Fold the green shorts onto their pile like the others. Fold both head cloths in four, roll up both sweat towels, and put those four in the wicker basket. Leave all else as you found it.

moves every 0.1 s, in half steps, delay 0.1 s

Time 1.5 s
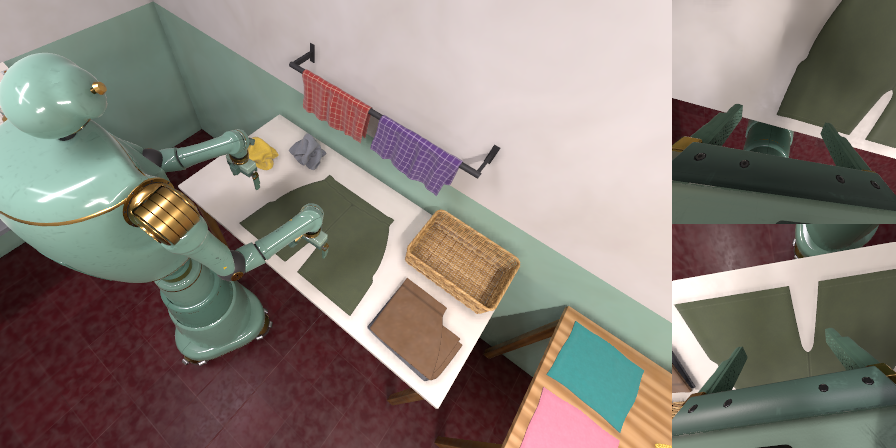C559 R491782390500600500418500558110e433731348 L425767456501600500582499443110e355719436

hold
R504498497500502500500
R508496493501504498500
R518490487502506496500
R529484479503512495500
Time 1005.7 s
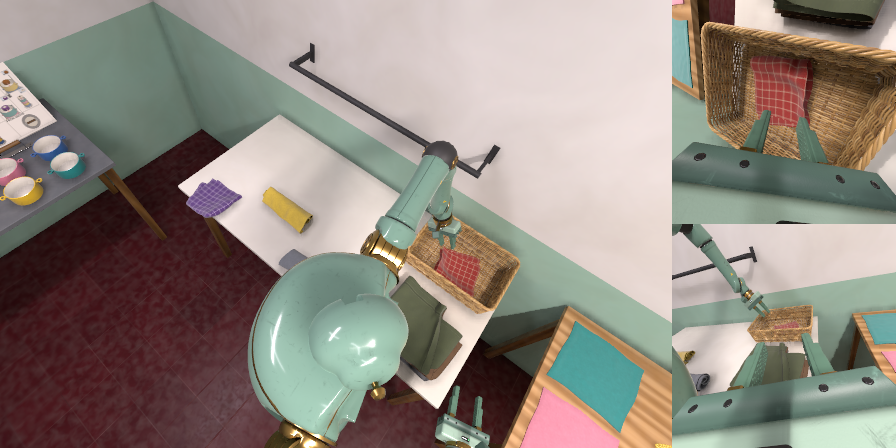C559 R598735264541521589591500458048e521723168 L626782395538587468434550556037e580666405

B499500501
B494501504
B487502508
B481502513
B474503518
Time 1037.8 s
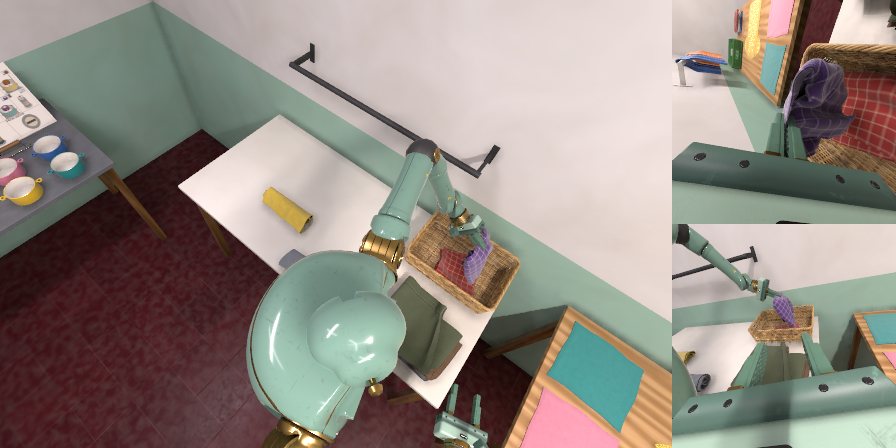C559 R598735266541521589591500458048e520722169 L650761382566550444461587532003e572674412

L522518487504498502500
L522518487503500504500
L522520488
L520522488504500502500
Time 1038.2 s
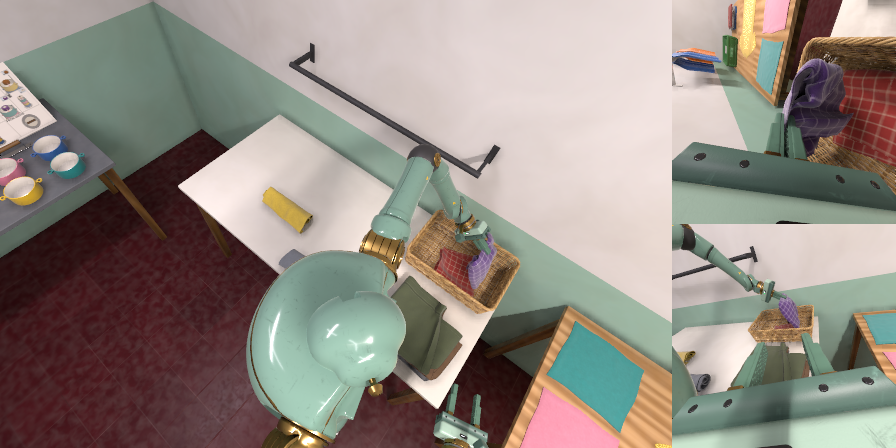C559 R598735265541521589591500458048e520722169 L656765379565553445460585534003e574680412

L518522487504500502500
L515522488503500504500
L512520490
L510518494
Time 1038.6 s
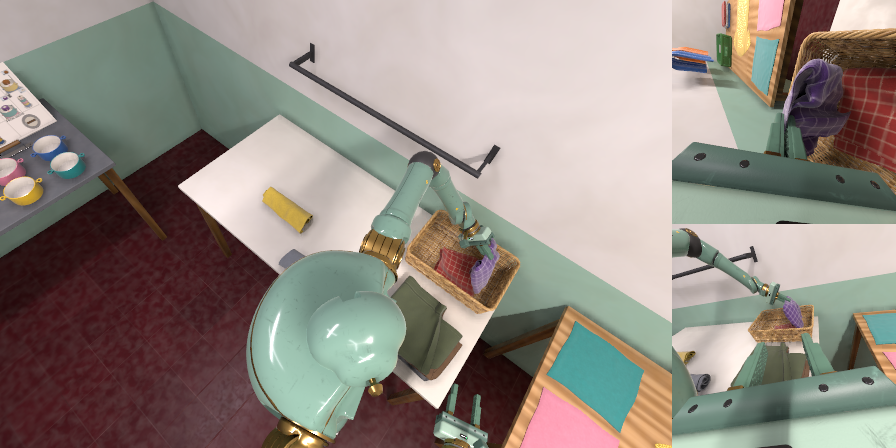C559 R598735265541521589591500458048e520722169 L659770376564555446458583535003e576687412

L506512496502500501500
L504506497
hold
hold
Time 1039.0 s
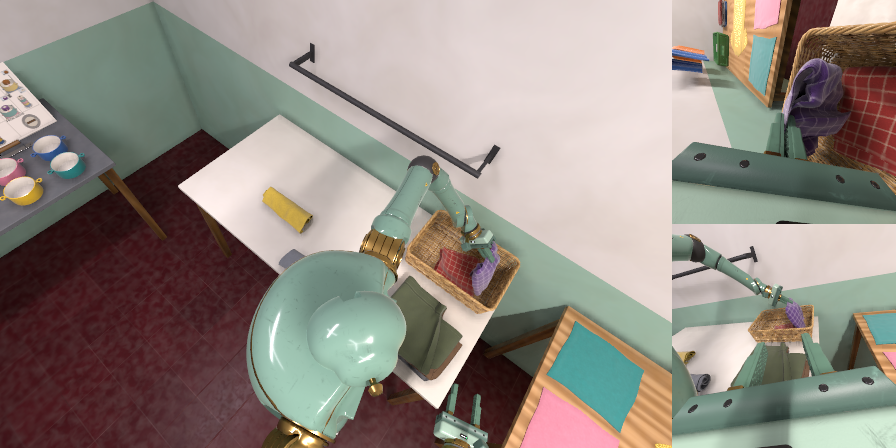C559 R598735266541521589591500458048e520722169 L661772375564556447457583536003e576689412

hold
hold
hold
hold
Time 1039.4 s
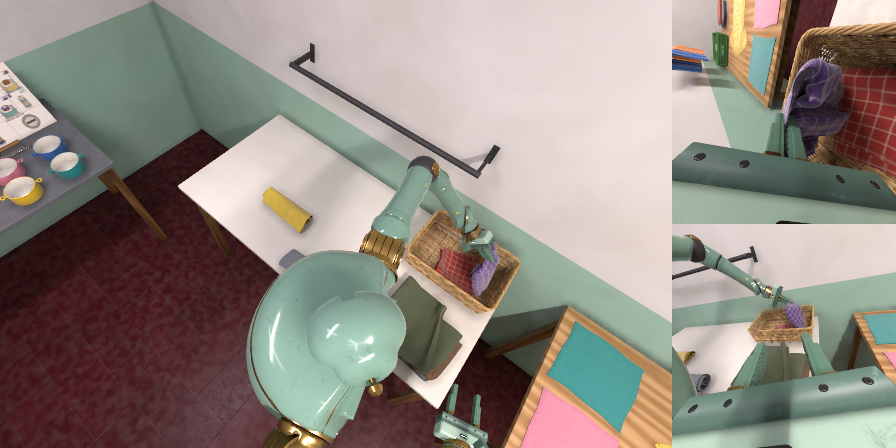C559 R598735266541521589591500458048e520723169 L661773375564556447457583536003e576689412

hold
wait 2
L498502499
L498504499
L500508500
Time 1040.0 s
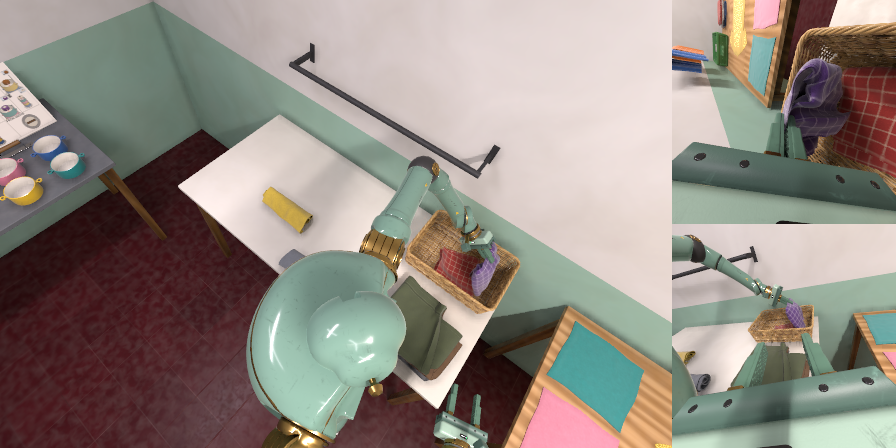C559 R598735266541521589591500458048e520723169 L661773375564556447457583536003e576689412

L499512502501500503500
L496514503
L496516503502500501500
L496514503502500501500
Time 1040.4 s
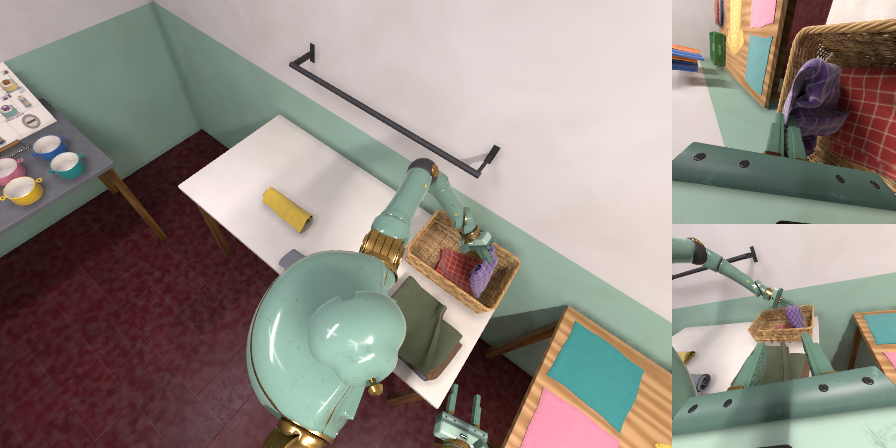C559 R598735266541521589591500458048e520723169 L660776376563557447456582536003e576691411

L496512503
L493508505502500501500
L488506510
L486506511502500501500
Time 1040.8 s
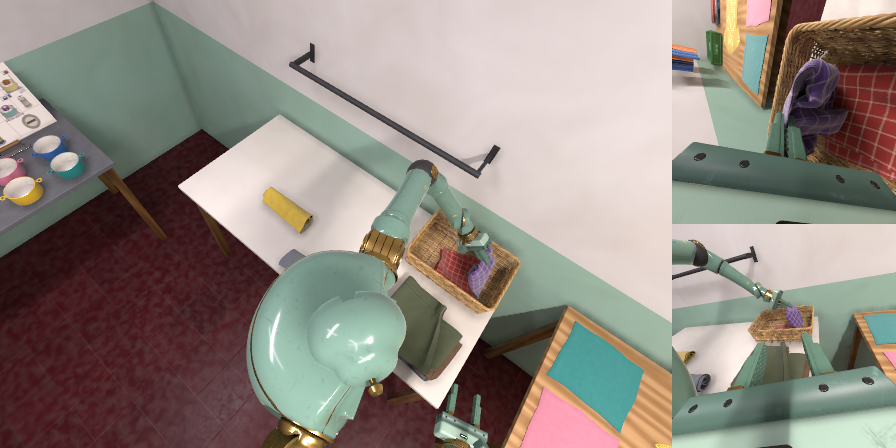C559 R598735266541521589591500458048e520723169 L659779376563558447456582537003e576693411

L485506512501500503500
L484504514501500503500
L481504515
L481504515502500501500
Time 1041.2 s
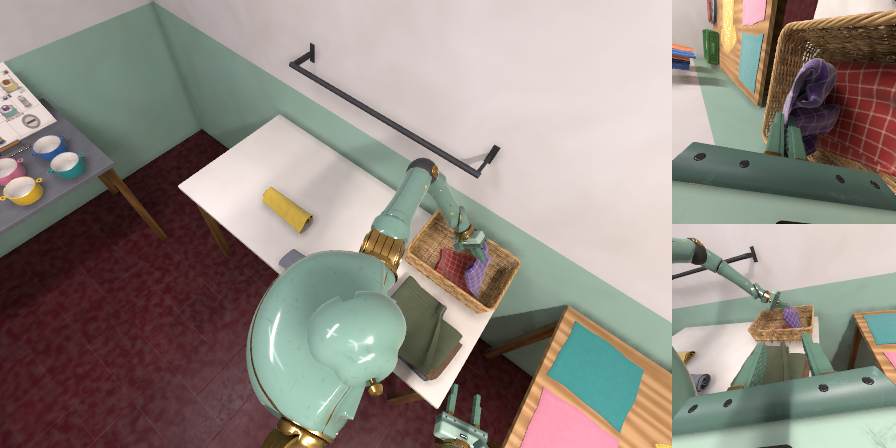C559 R598735266541521589591500458048e520723169 L655780380562559448455581538003e576691412

L482504513502500501500
L483506512503500504500
L485508512503500504500
L485508512503500504500
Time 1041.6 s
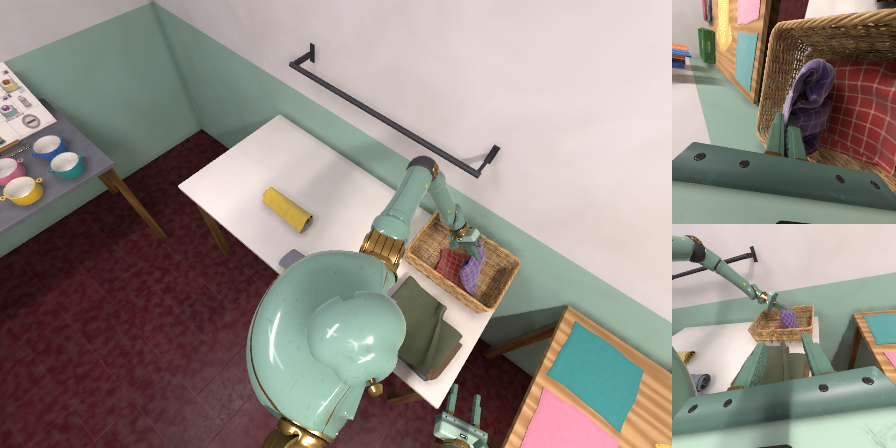C559 R598735266541521589591500458048e520723169 L652782383561561449453579539003e576689412

L485506512503500504500
L485506512504500504500
L486508511
L486508511503500504500
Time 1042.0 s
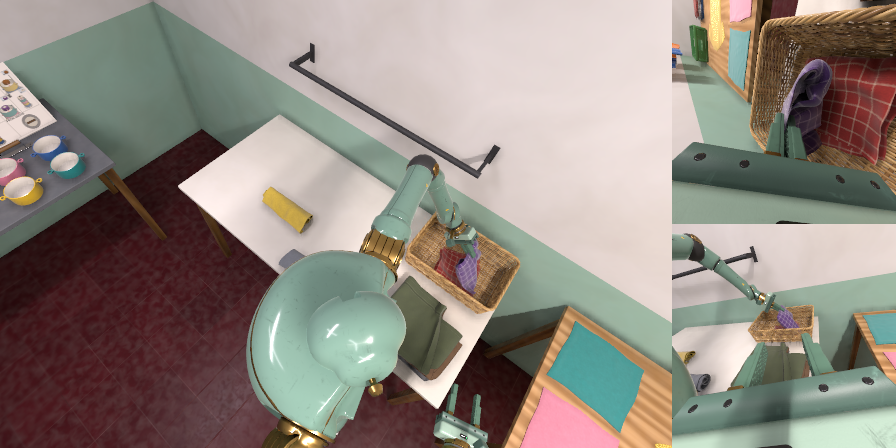C559 R598735266541520589591500458048e520723169 L649784385559564451451577541003e575688412

L485508512504500504500
L485510512504500504500
L486510511503500504500
L486508511503500504500
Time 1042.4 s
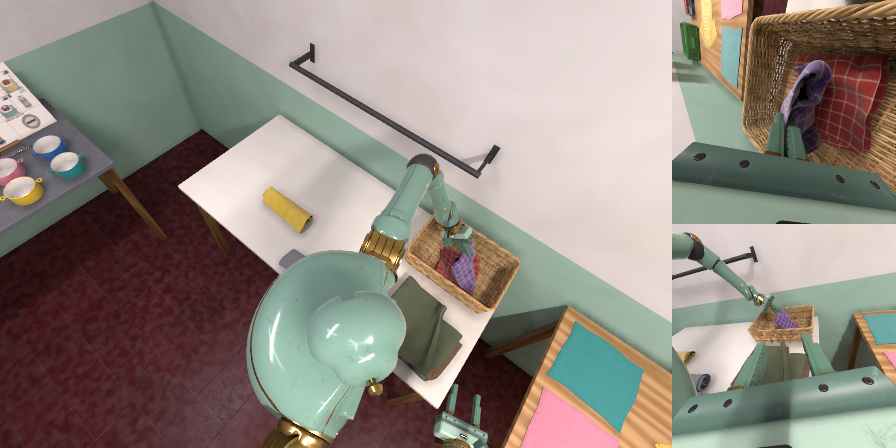C559 R598735266541521589591500458048e520723169 L646786388557567452449574543003e575687412

L486508511504500504500
L486510511504500504500
L486510511504500504500
L487510512504500506500
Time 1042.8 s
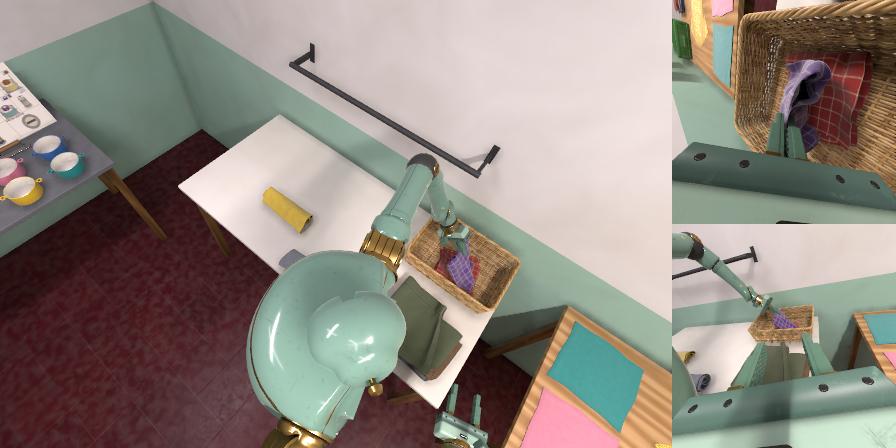C559 R598735266541521589591500458048e520723169 L643788390555570454446571545003e575687412

L487512512505500507500
L486512511506500505500
L486512511504500504500
L487512512504500506500
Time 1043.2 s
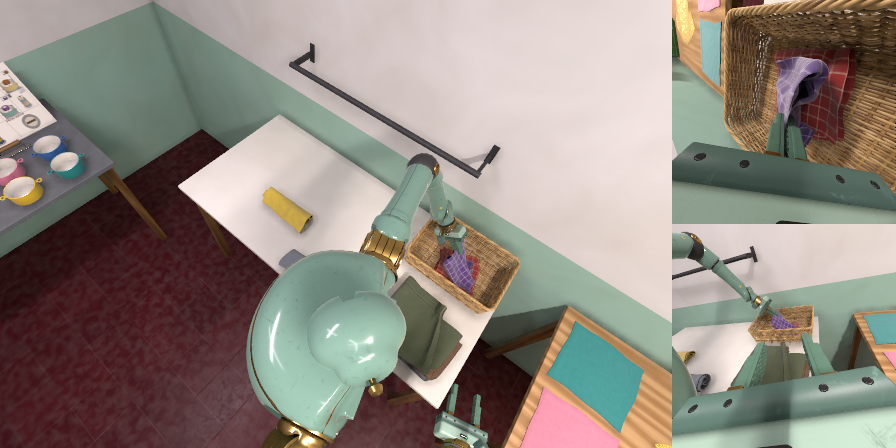C559 R598735265541521589591500458048e520723169 L640791393552574457443567548003e575687412

L488512510505500507500
L489510508504500504500
L490508506503500504500
L494506504
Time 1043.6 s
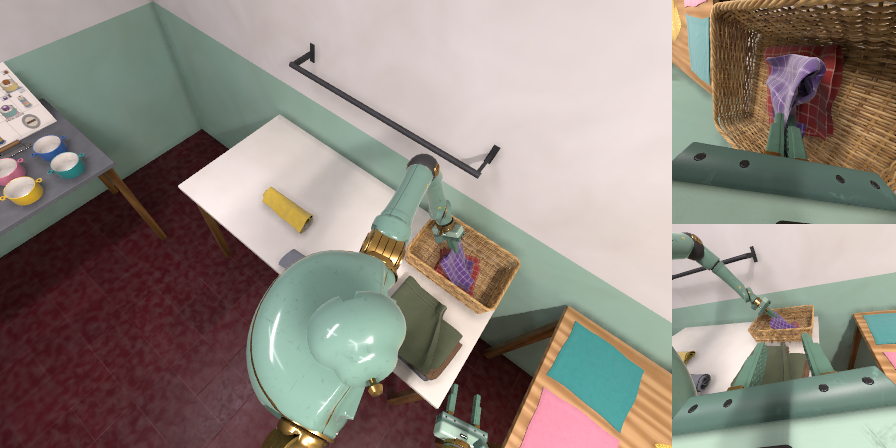C559 R598735265541521589591500458048e520723169 L637793395549577459441564549003e575687412

L497502501502500501500
hold
hold
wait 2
L497500501
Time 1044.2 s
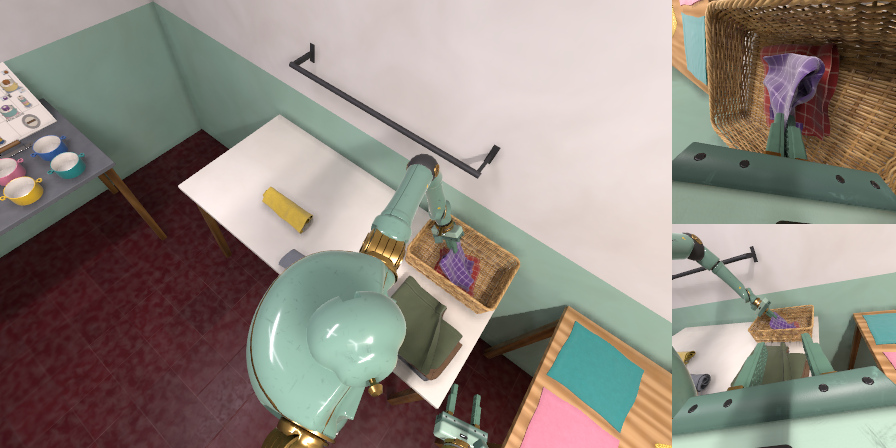C559 R598735266541521589591500458048e520723169 L637794395548578460440563550003e575687412

L496502503501500503500
L495506506504500504500
L492508507506500505500
L487510509505500507500
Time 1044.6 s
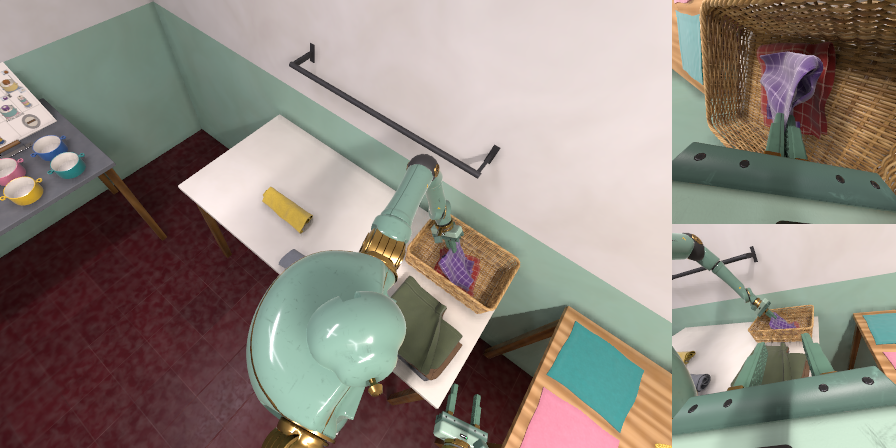C559 R598735266541521589591500458048e520723169 L636795396546580462439560551003e576688412

L486512511507500508500
L488514510509500509500
L487514509508500511500
L487512509508500511500
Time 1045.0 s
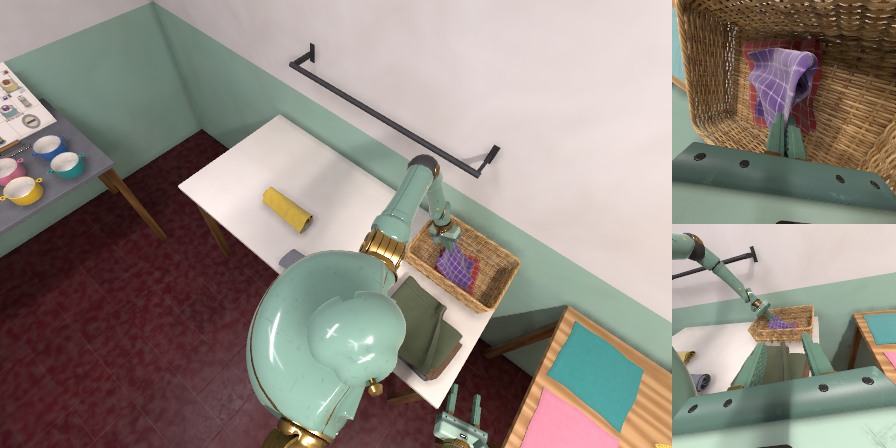C559 R598735266541521589591500458048e520723169 L633798398540585466435553554003e576688412

L488512510507500508500
L489512508507500508500
L490512506509500509500
L488510505508500511500
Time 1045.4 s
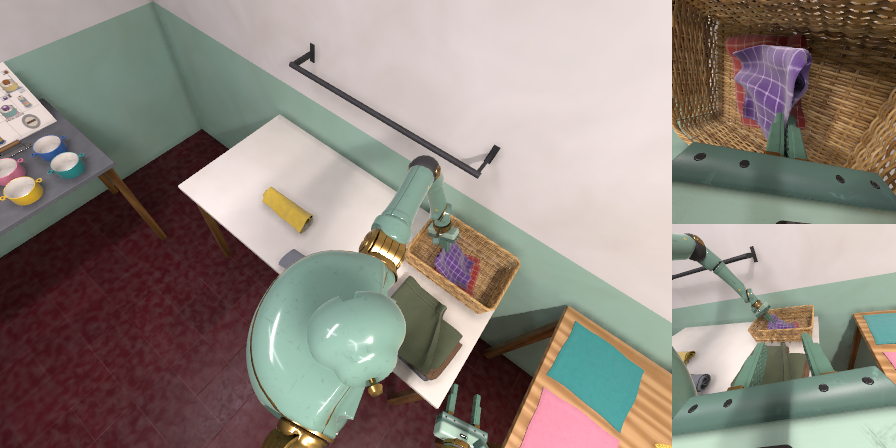C559 R598735266541521589591500458048e520723169 L631801400535589470432546557003e577688411

L488510505508500511500
L491510504509500509500
L491510504507500508500
L492512503507500508500
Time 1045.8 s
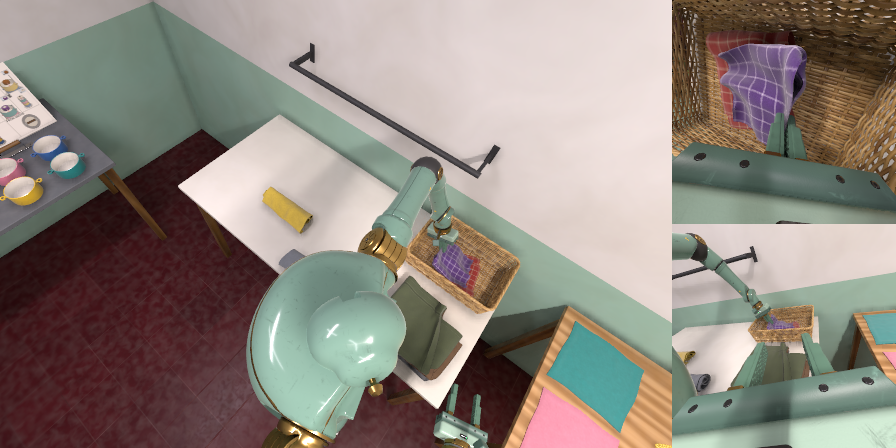C559 R598735266541521589591500458048e520722169 L629804401528593477428536560003e579689410

L494512504507500508500
L495510502507500508500e504506496
L496506500505500507500e505504494
L496504500
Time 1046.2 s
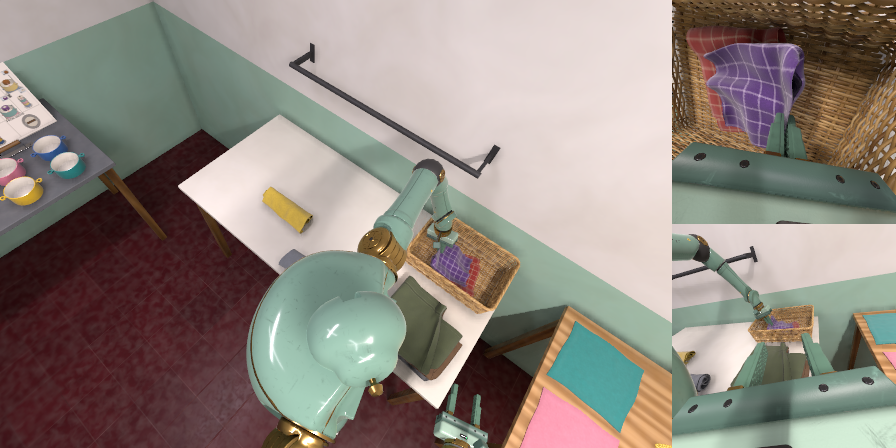C559 R598735266541521589591500458048e520723169 L628806402523596481427530561003e580690409

L497502501501502503500
hold
L498500499502500501500
hold
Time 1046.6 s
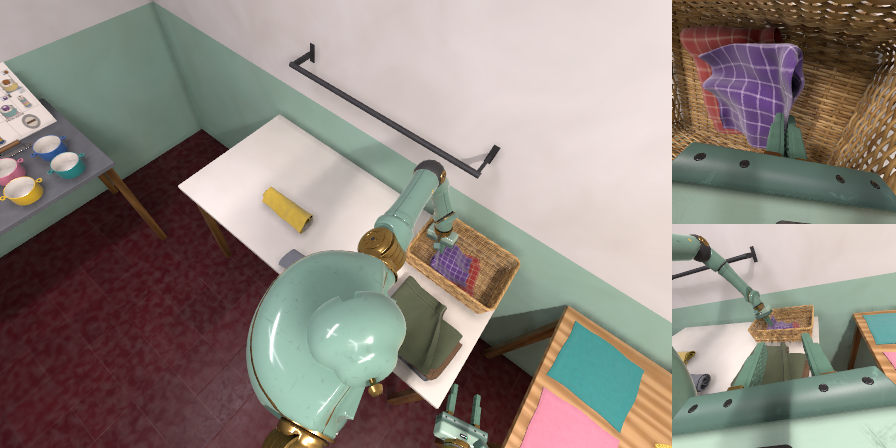C559 R598735266541521589591500458048e520722169 L627807402521596482427528562003e581690409

hold
hold
L496498503501500503510
L492498507503500504523
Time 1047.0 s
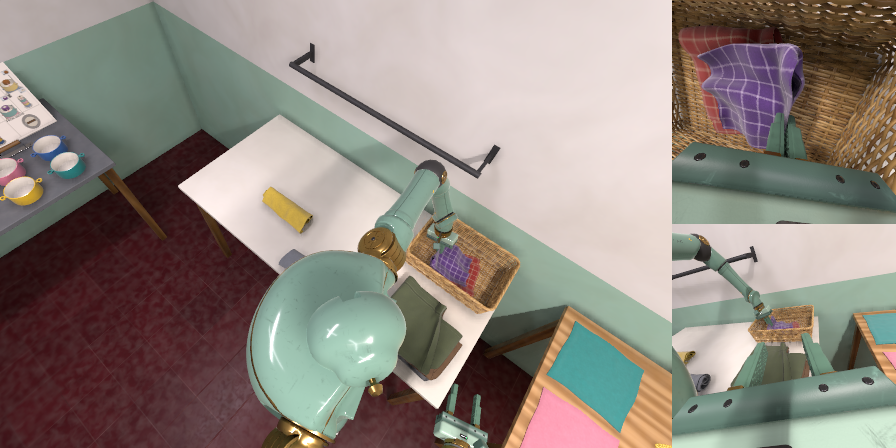C559 R598735266541521589591500458048e520723169 L627807402520596483426527562013e582689408

L488498510504500504500
L488498510504500504510
L488500510504500504500
L488500510504500506504
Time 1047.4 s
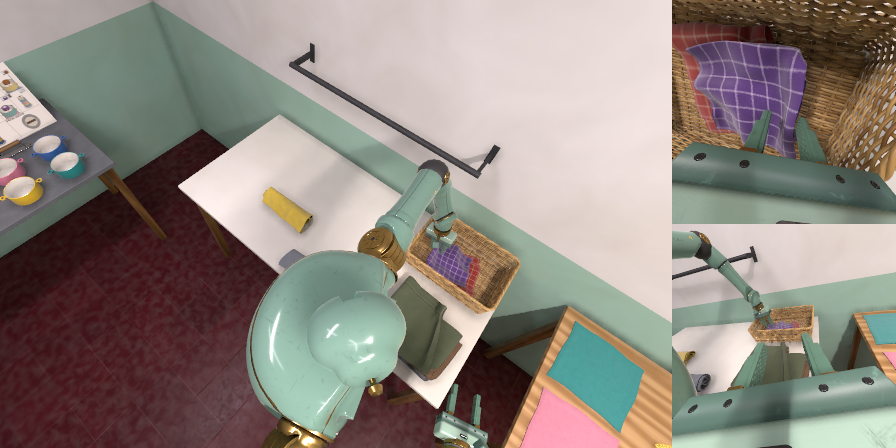C559 R598735266541521589591500458048e520723169 L625807404517598486425522563036e583688407

L488500510505500507500
L488498510506500505500
L489498508504500504500
L489496508503500504500
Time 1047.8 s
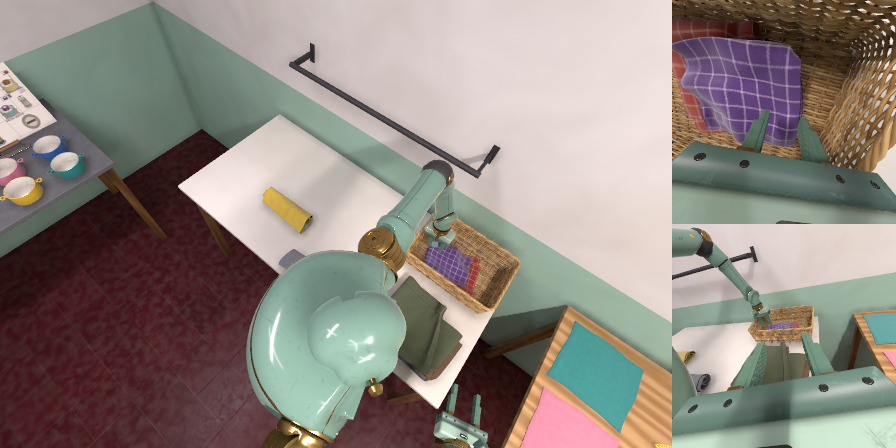C559 R598735265541520589591500458048e520722169 L622806406513599489425517563040e586686406

L492496507
L496494503
L496490503
L496484503
